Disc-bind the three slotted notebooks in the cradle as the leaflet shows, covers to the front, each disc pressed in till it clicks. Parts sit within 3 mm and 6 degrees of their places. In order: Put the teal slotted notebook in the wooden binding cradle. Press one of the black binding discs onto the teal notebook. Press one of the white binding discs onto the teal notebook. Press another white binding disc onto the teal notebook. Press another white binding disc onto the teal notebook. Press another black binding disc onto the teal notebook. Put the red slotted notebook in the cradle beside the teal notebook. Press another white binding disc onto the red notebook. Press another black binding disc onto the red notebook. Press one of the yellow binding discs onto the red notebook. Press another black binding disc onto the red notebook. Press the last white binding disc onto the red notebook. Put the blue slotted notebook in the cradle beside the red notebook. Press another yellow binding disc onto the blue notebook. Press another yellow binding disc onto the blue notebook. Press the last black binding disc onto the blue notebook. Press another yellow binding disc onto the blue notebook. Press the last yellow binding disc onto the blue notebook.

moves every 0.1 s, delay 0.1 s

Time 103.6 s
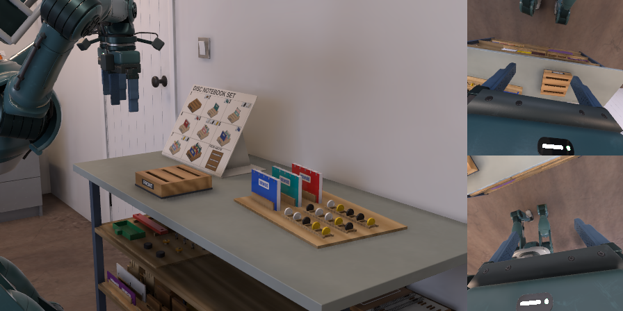C513 R436552595500600501550501414110e428498520 L417556654499600500450500587110e371514711

hold
B501499499
B502496497
B505493495
B507489492
B509486490
B511482487
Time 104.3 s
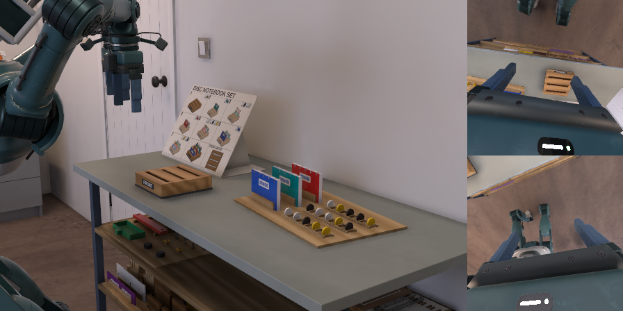C513 R439552591500600501549501413110e431498515 L422556651499600499452500588110e378514708

B514479485
B516476483
B517473481
B518471478
B520469477
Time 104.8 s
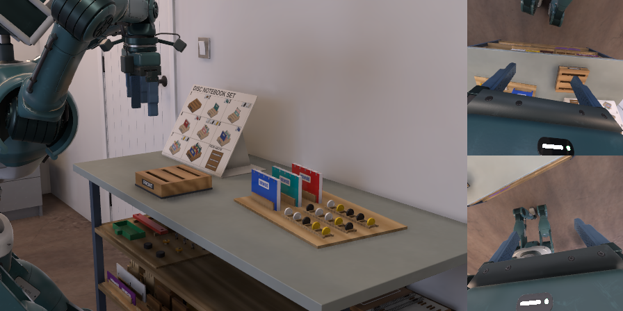C513 R452552578500600501543501410110e439498502 L439556638499600500458500591110e400514698

B521467476
B522465475
B523463473
B523462472
B524462472
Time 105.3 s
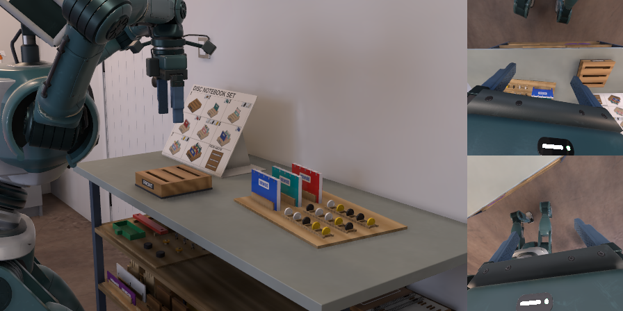C513 R469552556500600501534501406110e449498482 L462556618499600500467500594110e430514681

B524462473
B524461473
B524462472
B523463472
B523464474
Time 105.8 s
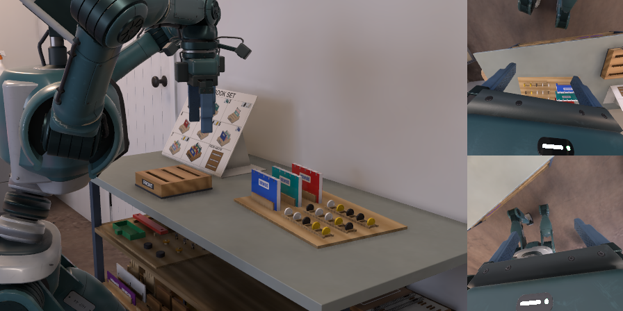C513 R487553528500600501522501403110e458498459 L487556590499600500479500598110e460514659

B522465475
B521466476
B520468477
B518471479
B516474481
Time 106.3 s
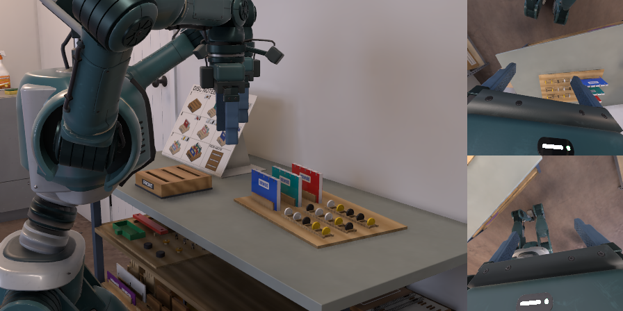C513 R499553505500600501513501401110e463498439 L504556567499600500488500599110e484514638

B515477483
B514480485
B511483487
B509486489
B507489492
